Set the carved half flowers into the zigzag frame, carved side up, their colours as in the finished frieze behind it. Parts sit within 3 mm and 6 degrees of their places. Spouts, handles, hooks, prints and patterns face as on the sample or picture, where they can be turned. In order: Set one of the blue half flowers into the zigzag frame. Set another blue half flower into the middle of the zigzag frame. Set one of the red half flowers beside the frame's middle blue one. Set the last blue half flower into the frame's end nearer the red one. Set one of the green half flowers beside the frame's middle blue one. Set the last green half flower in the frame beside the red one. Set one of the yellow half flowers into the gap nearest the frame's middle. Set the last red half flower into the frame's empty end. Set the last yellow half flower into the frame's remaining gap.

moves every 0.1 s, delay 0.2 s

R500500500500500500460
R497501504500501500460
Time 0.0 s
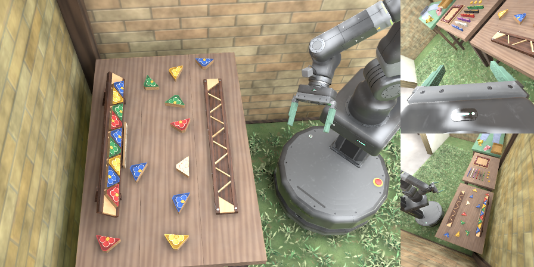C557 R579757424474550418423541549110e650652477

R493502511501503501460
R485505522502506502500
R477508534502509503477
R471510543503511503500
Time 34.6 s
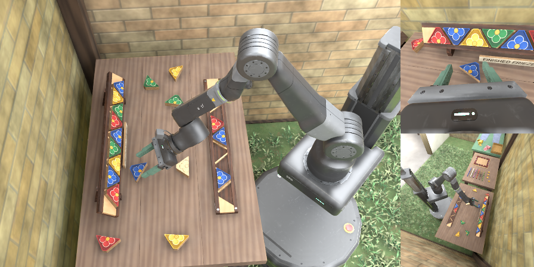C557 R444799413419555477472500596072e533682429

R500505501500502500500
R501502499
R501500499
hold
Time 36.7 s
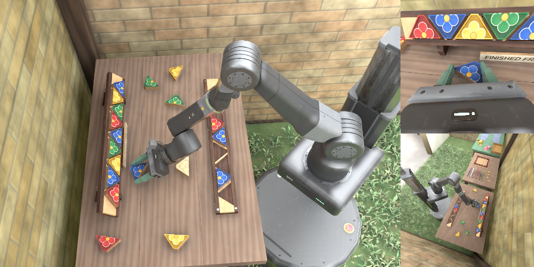C557 R438810411418555481477500597062e523692429

hold
R501491500
R502482501
R507473508500499500500
R514469516500497500500
R523473528500495500500
R529483535500494500500
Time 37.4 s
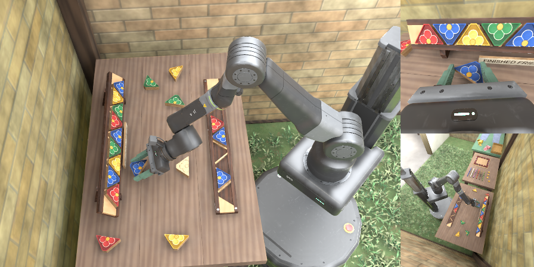C557 R439804412419554480476500597062e528687429

R532491539500494500500
R533494540500494500500
R533496540500494500500
R533497540500493500500
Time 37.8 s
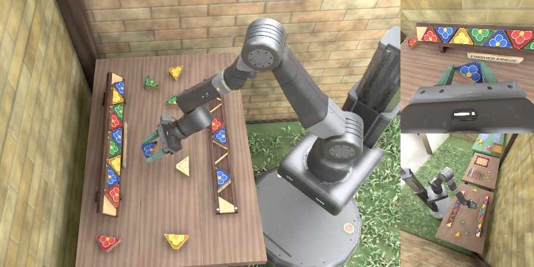C557 R450796426420554473468500595062e538679437

R533498540500493500500
R533498541500494500500
R532499540501494500500
R532500540501493500500
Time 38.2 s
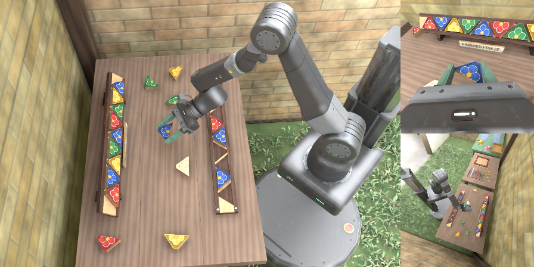C557 R466794446424554465458500591062e547676451

R533501539500493500500
R533501540500494500500
R532501540500494500500
R532502540500493500500
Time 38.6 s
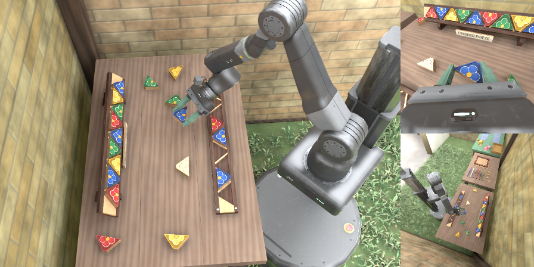C557 R478794461427554458450499587062e551677460

R533503540500493500500
R533503540500494500500
R532504540501494500500
R531506538501493500500
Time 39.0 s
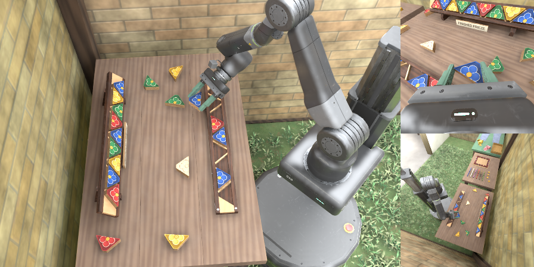C557 R492795479431554451442500581062e558680472

R527508533500494499500
R522510526500496499500
R513509516500498500500
R507508508500498500500
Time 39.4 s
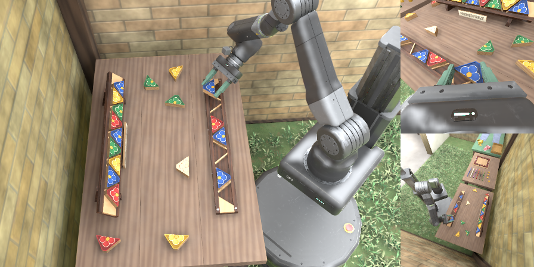C557 R505798495436554445435500576062e563685483

R503504502
R501502500
hold
hold
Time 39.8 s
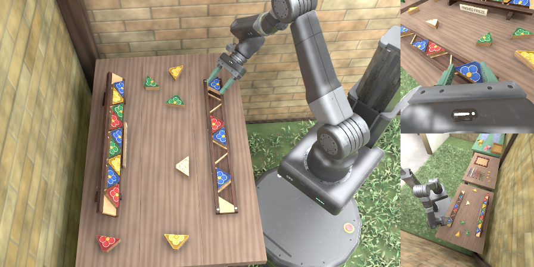C557 R509801500438554443432500574062e564689488

hold
R501504498501501500500
R501510498
R501513498
R500512499
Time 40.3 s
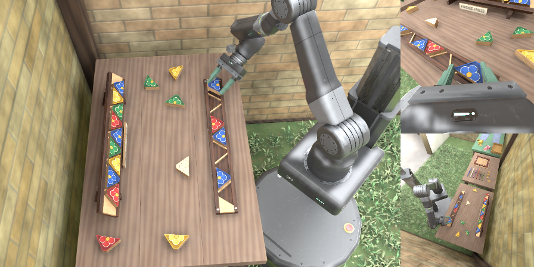C557 R509803500438555444433500574062e564689488

R500509499
R500506499
hold
hold
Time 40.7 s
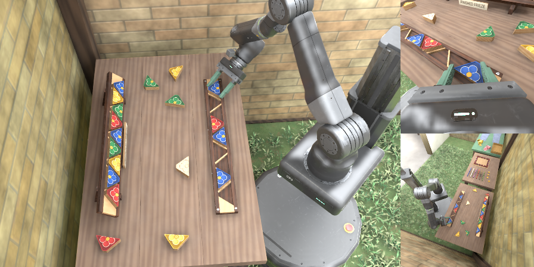C557 R509807500438555444433499574062e562692490

hold
R500500499500500500512
hold
hold
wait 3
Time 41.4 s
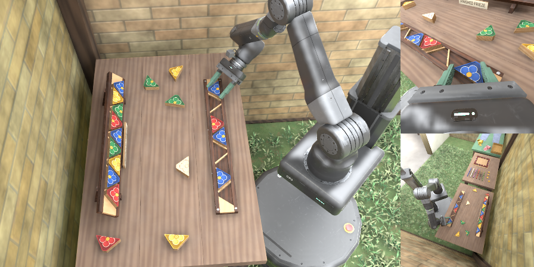C557 R509808500438555444433500574062e562693491

R501496499
R501490499
R497483499500503500500
R491477497500506500503
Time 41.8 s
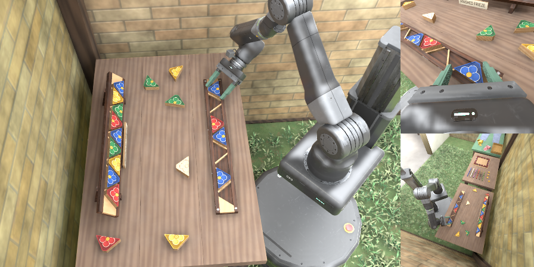C557 R509807500438555444433500574074e562692490

R484477495501510500494
R477484495501515500500
R474491494500518500500
R473496494500519500500
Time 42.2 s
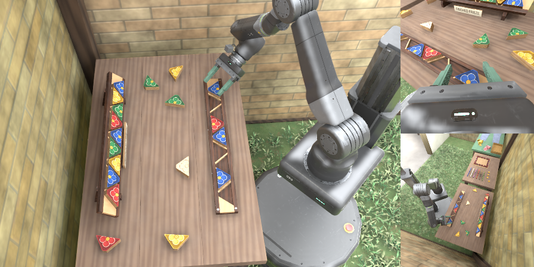C557 R505799499433555450440499580074e564685485

R472498494500519499500
R472498494500519499500
R472499494500519500500
R472500494501519500500
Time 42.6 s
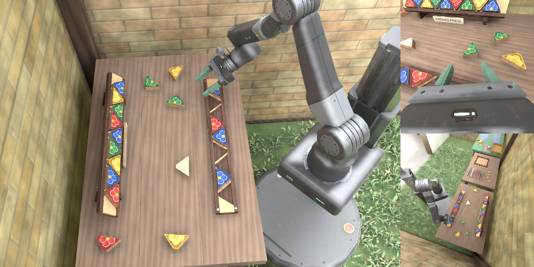C557 R494797497423556470463500593068e562680477

R472501495501519499500
R472502494500519499500
R475505495500518500500
R480508495500515500500
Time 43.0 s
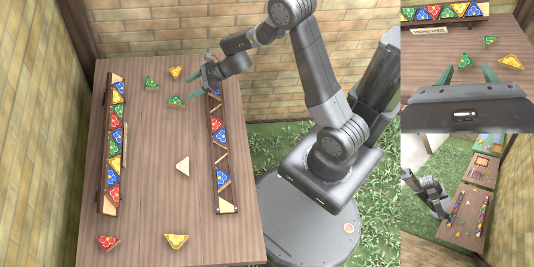C557 R481797495418557493491500600068e558678470

R486510496500510500500
R492510498500506500500
R496508499
hold
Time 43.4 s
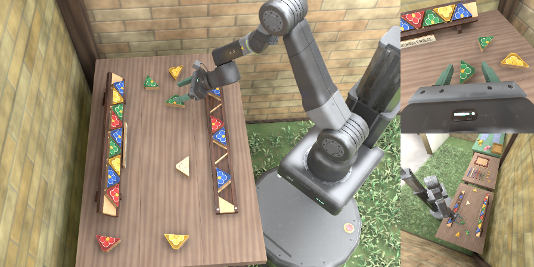C557 R472800493419557510513500599068e552680466

hold
hold
R499506500
R498513500500501500500
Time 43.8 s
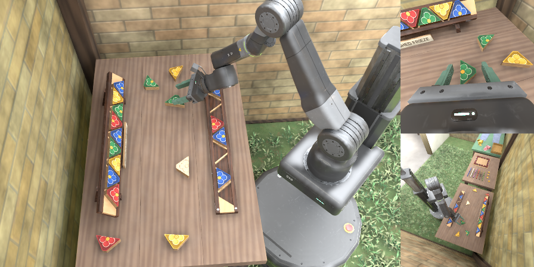C557 R471802493419557512515500599068e550682467

R496517500
R496516500
R497512500
R499507500
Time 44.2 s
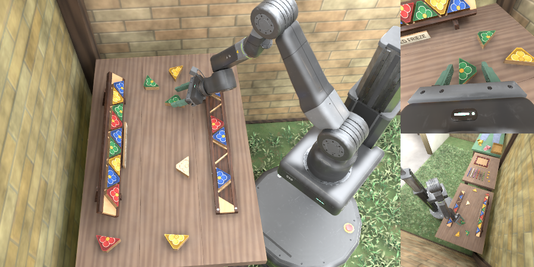C557 R469809493419557513516500599068e546687470

R500503499
hold
hold
R500499500500500499465
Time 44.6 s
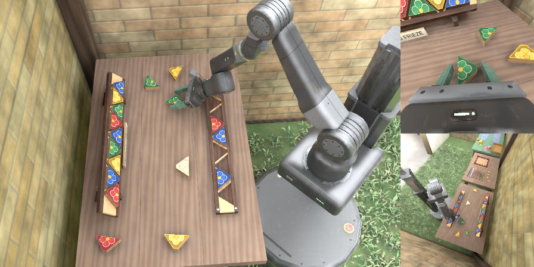C557 R469811493419557513516500599068e545688472

hold
R500499499500500500500
R501500499
hold
hold
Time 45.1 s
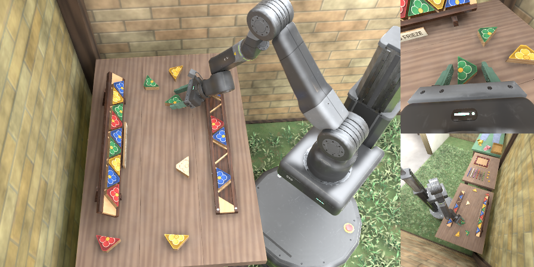C557 R469811493419558513516500599061e545688471

hold
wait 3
R501491499
R501482498500501500500
R504473495499503498500
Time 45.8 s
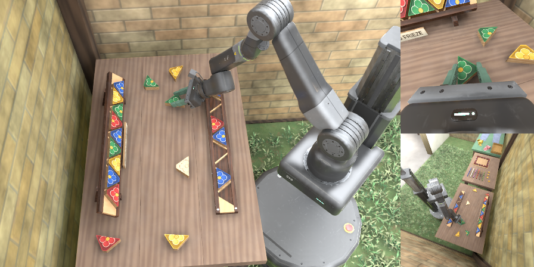C557 R469811493419558513516500599043e545688471

R507470491497506496500
R512475485494511495500
R515485480493515494500
R517492478493517493500
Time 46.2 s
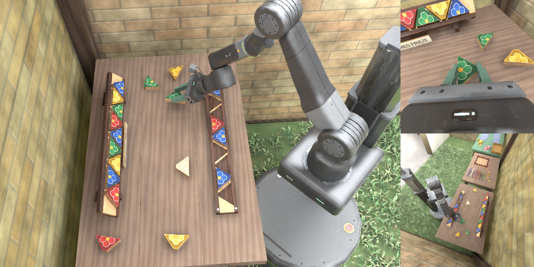C557 R470801492421560515520502598043e550679464

R517496478494517493500
R514499482496513494500
R512502485497509496500
R509502489497507497500e498495481
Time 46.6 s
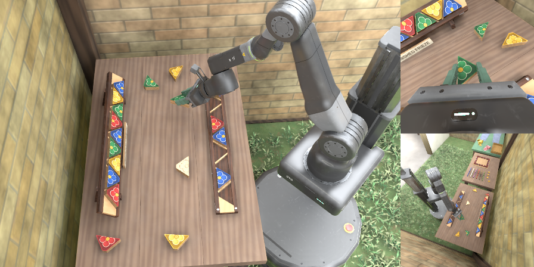C557 R478797482434570527545509589043e555670450

R507499491498507498500
R506497491499508498500
R513499485498512497500
R517499479497516496500
